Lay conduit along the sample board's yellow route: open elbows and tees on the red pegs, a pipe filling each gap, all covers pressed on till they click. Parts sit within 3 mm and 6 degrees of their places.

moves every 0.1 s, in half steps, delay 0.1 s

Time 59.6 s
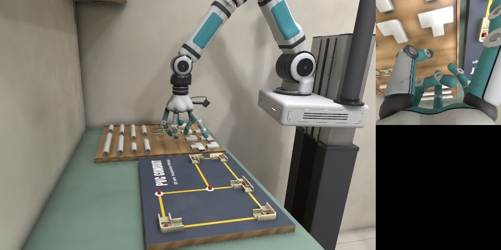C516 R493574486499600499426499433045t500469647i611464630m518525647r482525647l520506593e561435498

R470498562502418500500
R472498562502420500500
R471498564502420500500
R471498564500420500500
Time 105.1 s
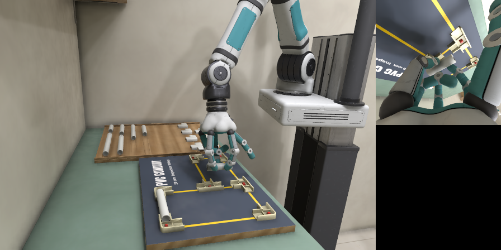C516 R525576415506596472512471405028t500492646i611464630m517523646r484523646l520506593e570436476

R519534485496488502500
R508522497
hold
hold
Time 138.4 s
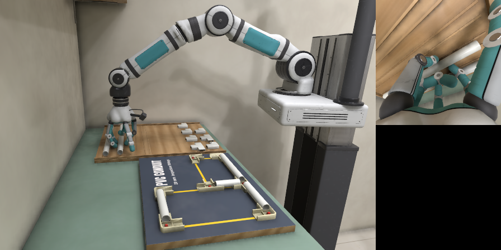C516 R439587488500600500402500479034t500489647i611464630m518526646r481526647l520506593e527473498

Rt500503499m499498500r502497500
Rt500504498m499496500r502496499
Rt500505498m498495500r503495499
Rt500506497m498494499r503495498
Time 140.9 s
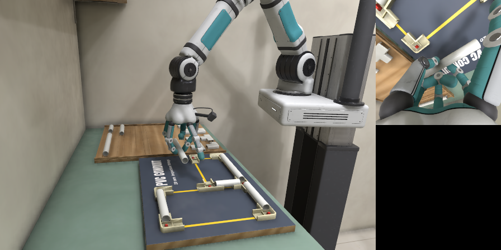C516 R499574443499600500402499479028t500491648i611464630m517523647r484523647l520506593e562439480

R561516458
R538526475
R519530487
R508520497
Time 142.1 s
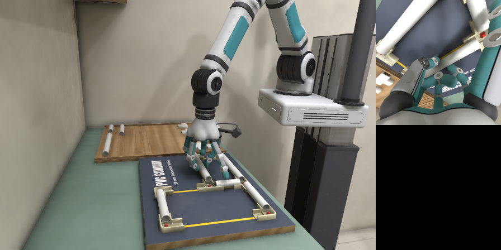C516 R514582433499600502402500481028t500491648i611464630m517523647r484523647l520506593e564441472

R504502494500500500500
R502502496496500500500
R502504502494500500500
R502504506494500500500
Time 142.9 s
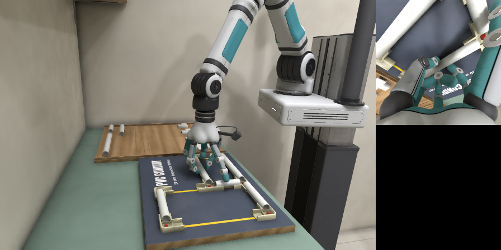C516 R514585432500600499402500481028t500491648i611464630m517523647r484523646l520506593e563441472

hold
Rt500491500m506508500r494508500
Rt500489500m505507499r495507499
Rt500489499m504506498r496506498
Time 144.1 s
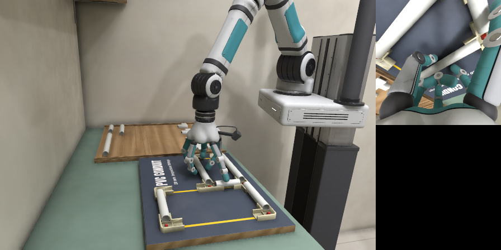C516 R514585432500600499402500481045t500484647i611464630m522530646r478530647l520506593e563441472

R500470504
R491456517
R475452536
R454464561
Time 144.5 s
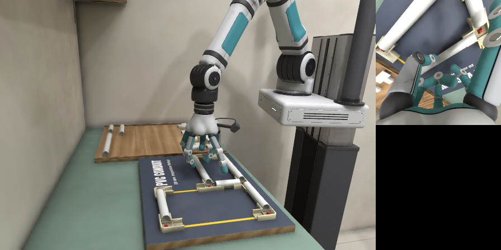C516 R512578435500600499402499481045t500484647i611464630m522530646r478530647l520506593e565439475

R434480582
R427492591
R425498593502500500500
R427500593
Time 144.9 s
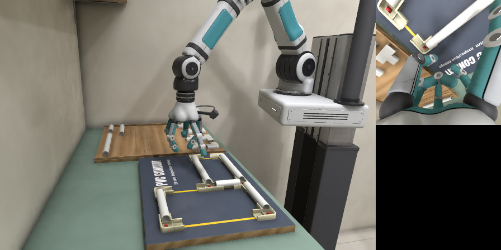C516 R497574452500600498402500481045t500484647i611464630m522530646r478530647l520506593e562437484

R427498591
R429498591
R427498591
R427498593502498500500
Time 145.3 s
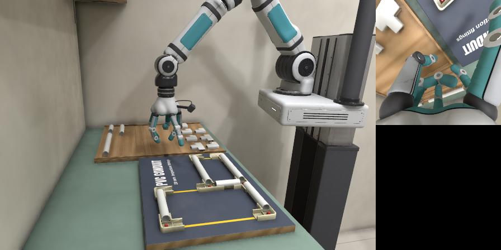C516 R480574472500600499402500481045t500484647i611464630m522530646r478530647l520506593e553441491

R427498593
R427498591
R427498591
R429498591
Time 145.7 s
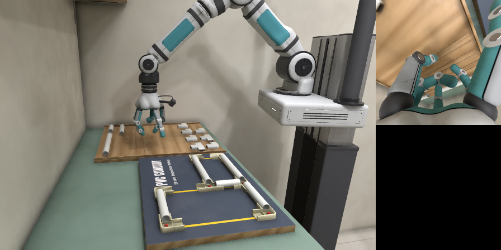C516 R464574493501600499402501480045t500484647i611464630m522530646r478530647l520506593e544448500

R429498591
R427498593
R427498593
R427498591
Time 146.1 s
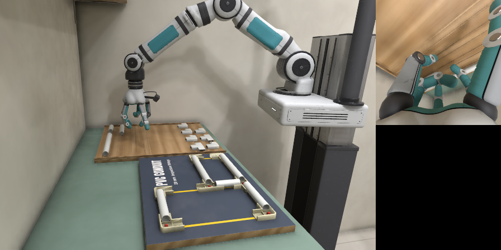C516 R447574513501600499402501480045t500484647i611464630m522530646r478530647l520506593e535458509

R430500589
R443508576502498502500
R456518559
R472526534
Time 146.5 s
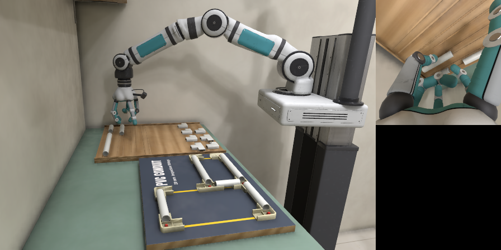C516 R432576531501600500402501479045t500484647i611464630m522530646r478530647l520506593e527473517

R487530517
R498518506
hold
R502498500
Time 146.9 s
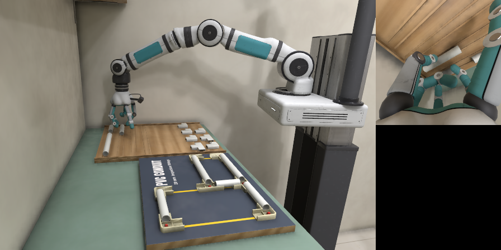C516 R429581534500600500402500479045t500484647i611464630m522530646r478530647l520506593e524482520

hold
hold
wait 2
R502496498
hold
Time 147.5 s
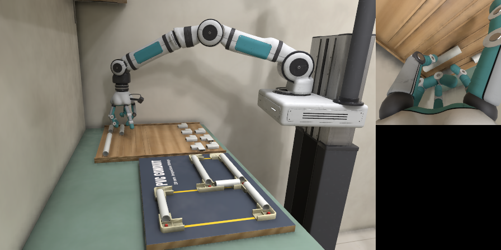C516 R429581534500600500402500479045t500484647i611464630m522530646r478530647l520506593e524482520

R502498500
hold
hold
R502510502
R500520502
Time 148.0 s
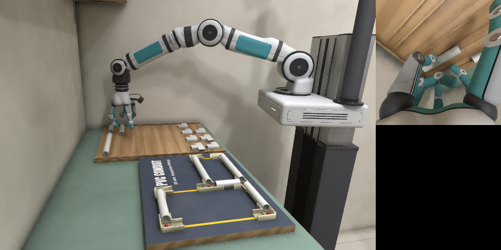C516 R429581534500600500402500479045t500484647i611464630m522530646r478530647l520506593e524482520

R500524502
R502520500
R504514500
R504506500
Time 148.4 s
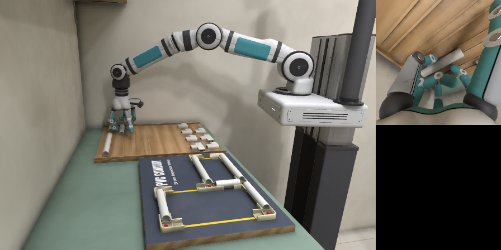C516 R429586534500600500402500479045t500484647i611464630m522530646r478530647l520506593e523485520

R504502500
R502500500
hold
hold
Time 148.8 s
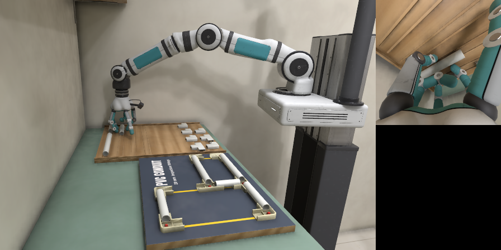C516 R429587534500600500402500479045t500484647i611464630m522530646r478530647l520506593e522485520

Rt500508500m495493500r505493500
hold
hold
hold
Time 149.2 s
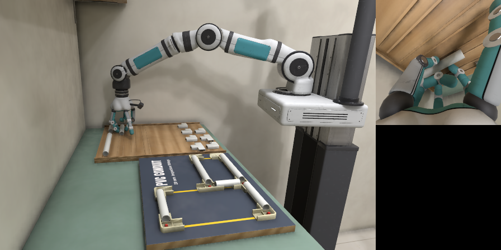C516 R429587534500600500402500479032t500490647i611464630m518525646r482525647l520506593e522485520

Rt500503499m498497500r502497499
Rt500504498m497496500r502496499
Rt500505498m496495500r503495499
Rt500506497m495494499r504495498
Rm495494498r504494498
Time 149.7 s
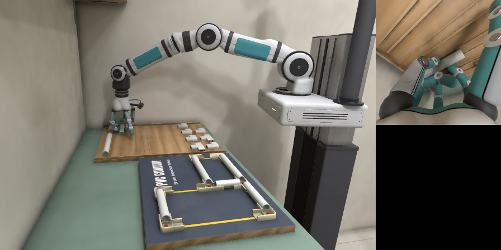C516 R429587534500600500402500479029t500491647i611464630m517524648r483524647l520506593e522485520

Rt500507496m496493496r504494497
hold
hold
R502484500
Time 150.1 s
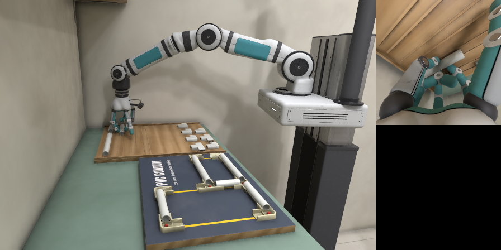C516 R429587534500600500402500479027t500491647i611464630m516523647r484523647l520506593e522485520

R504468498
R513448483500494500500
R525438462500486500500
R539450433500476500500
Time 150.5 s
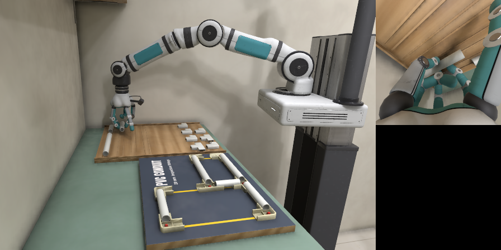C516 R430581532500600500403500477027t500491647i611464630m516523647r484523647l520506593e524480519

R553474407498468500500
R557490396498464500500
R559496396500464500500
R559498398500464498500
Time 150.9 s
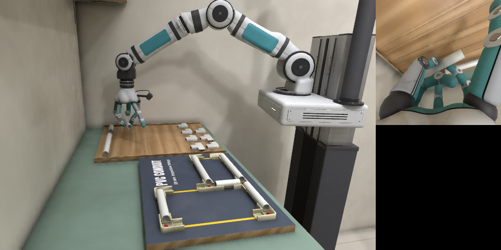C516 R440574514499600500410499456027t500491647i611464630m516523647r484523647l520506593e531464510

R557496398500464498500
R557498398498464500500
R559498398498462500500
R559498398500462500500
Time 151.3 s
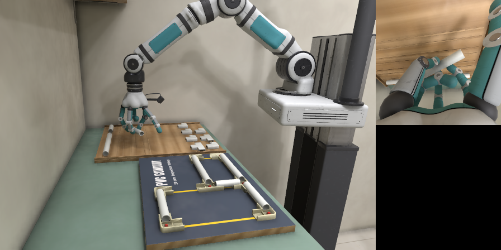C516 R453574490500600500426500433027t500491647i611464630m516523647r484523647l520506593e538455500

R557496398500464500500
R557496398498464498500
R557498398498464498500
R559498398498464500500
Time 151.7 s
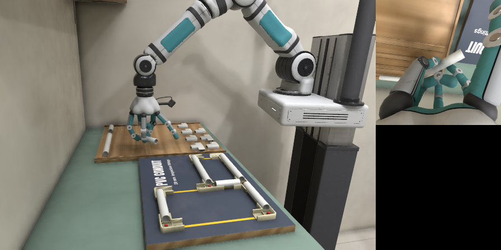C516 R466574467500600500448500415027t500491647i611464630m516523647r484523647l520506593e544450489

R559498398498464500500
R559498400500464500500
R557498400500464500500
R557498398498464500500
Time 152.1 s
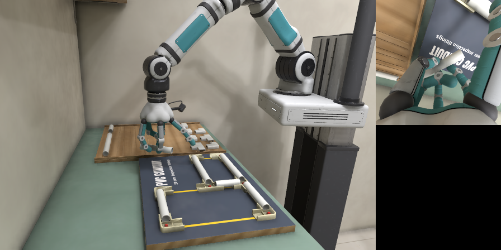C516 R478574444500600500474500404027t500491647i611464630m516523647r484523647l520506593e550448479

R557498398498464500500
R559498398500464500500
R557498402500464500500
R548506415498470498500
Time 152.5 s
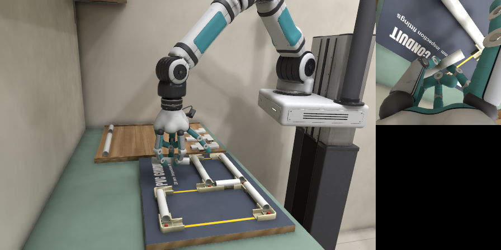C516 R491574421499600501502501400027t500491647i611464630m516523647r484523647l520506593e556448469

R537516436498478498500
R523526461498486500500
R513530483498492500500
R506518494
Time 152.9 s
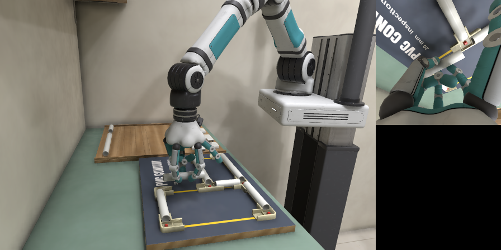C516 R500579406500600500520500402027t500491647i611464630m516523647r484523647l520506593e557453460

hold
hold
hold
hold
hold
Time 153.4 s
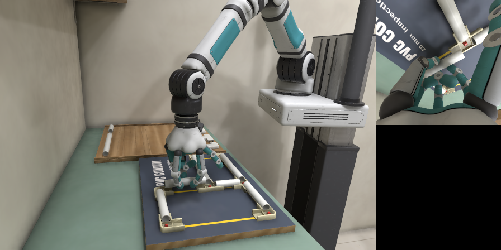C516 R500581405500600500521500402027t500491647i611464630m516523647r484523647l520506593e557453460

R502498504
hold
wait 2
R500502502500500506500
R500508502497500510500
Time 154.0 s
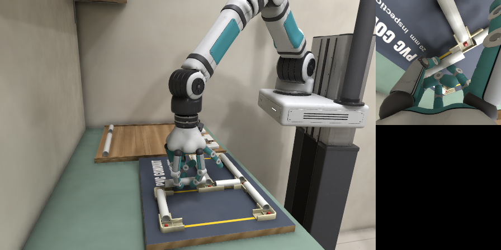C516 R500581405500600500521500402027t500491647i611464630m516523647r484523647l520506593e557453460

R502510502497500510500
R504510502
R506506502500500504500
R508502503500500500500
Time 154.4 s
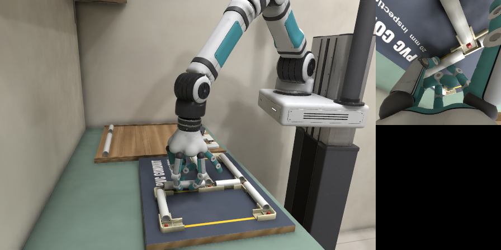C516 R500583405494600499521500402027t500491647i611464630m516523647r484523647l520506593e558453460

R506500502500500496500
R500502502501500492500
R498504502501500492500
R498502502502500494500
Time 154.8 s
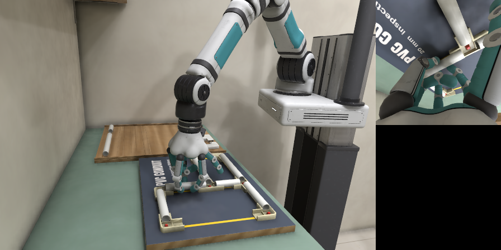C516 R500584405497600499521500402027t500491647i611464630m516523647r484523647l520506593e557454459

hold
hold
Rt500492500m506508500r494508500
Rt500489499m505507499r495507499
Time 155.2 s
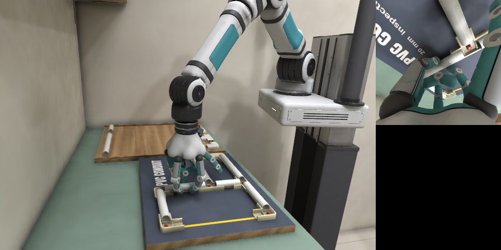C516 R500585405500600500521500402027t500491647i611464630m516523647r484523647l520506593e556455459

R502498502m505506498r496506498
Rt500493500m504505500r496505500
Rt500500501m502502501r498502501
Rt500503500r499500501
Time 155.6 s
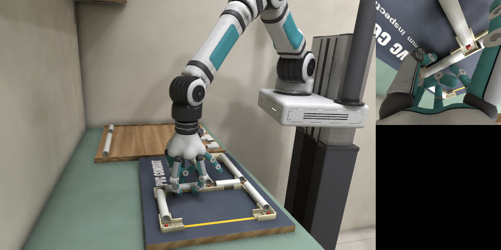C516 R500585405499600500521500402045t500480646i611464630m521529645r479529645l520506593e556455459

Rt500504500m500499501
hold
hold
hold
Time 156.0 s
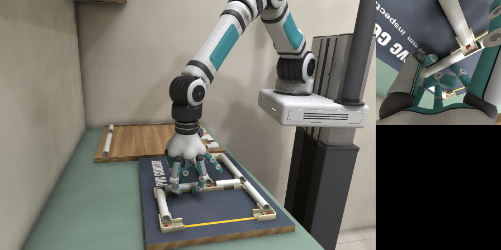C516 R500585405499600500521500402045t500484647i611464630m522530647r478530646l520506593e556455459

R502484502
R500470504
R489456517500508500500
R473452536500518500500
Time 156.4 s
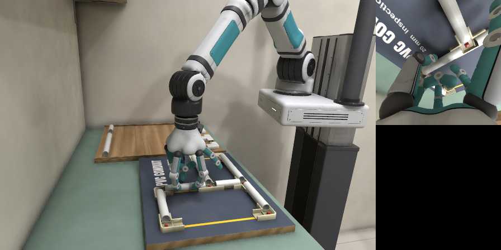C516 R499581406499600500520500402044t500484647i611464630m522530647r478530646l520506593e557454460

R448462563500532500500
R428480585500546498500
R421490595500550500500
R421496595500550500500
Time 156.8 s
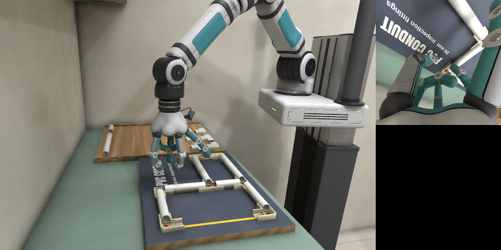C516 R486574421500600500492500400044t500484647i611464630m522530647r478530646l520506593e554451468

R423498595500550500500
R421498595500550500500
R421498595500550502500
R421498595502550502500
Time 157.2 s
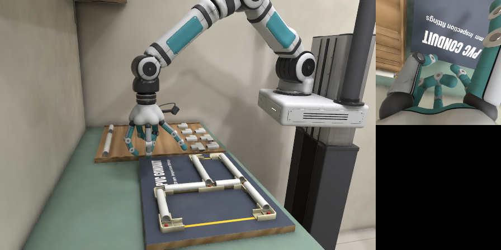C516 R468574441500600499455500411044t500484647i611464630m522530647r478530646l520506593e546453477

R421498595502550500500
R421498593500550500500
R421498593500550502500
R421498595500550502500
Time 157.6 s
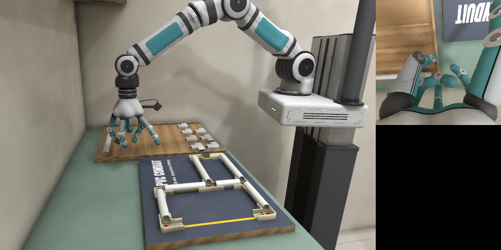C516 R450574462501600499424500435044t500484647i611464630m522530647r478530646l520506593e537460486

R421498595500548500500
R423500591502548500500
R434508578502542502500
R452516561500532502500
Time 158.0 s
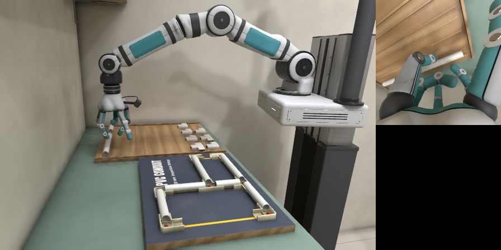C516 R432574482501600500406501467044t500484647i611464630m522530647r478530646l520506593e527473495

R471526538500518502500
R487530519500508502500
R498518506500504502500
R502504502
